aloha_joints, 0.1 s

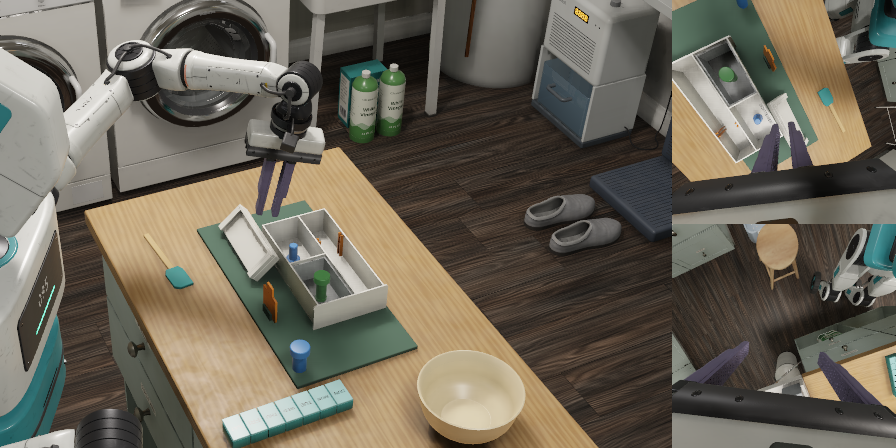R joints -2 122 20 91 123 -105 11, 360 -463 272, 0 0 -100, 0 100 0, 128. L joints 121 64 -113 84 -72 107 -60, 422 428 138, -19 -4 -98, -96 -18 20, 17. Torso joints 343. Base. Camera 571 -1143 1362, -1 78 -62, 100 5 5
[2.118, 1.122, -1.967, 1.470, -1.249, 1.867, -1.047, 0.13, -0.033, 2.121, 0.345, 1.581, 2.145, -1.824, 0.194, 1.00, 0.343, 0.000, 0.000, 0.000]

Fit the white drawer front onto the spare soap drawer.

[2.052, 1.111, -1.998, 1.253, -1.193, 1.963, -1.043, 0.44, -0.033, 2.121, 0.345, 1.581, 2.145, -1.824, 0.194, 1.00, 0.343, 0.000, 0.000, 0.000]
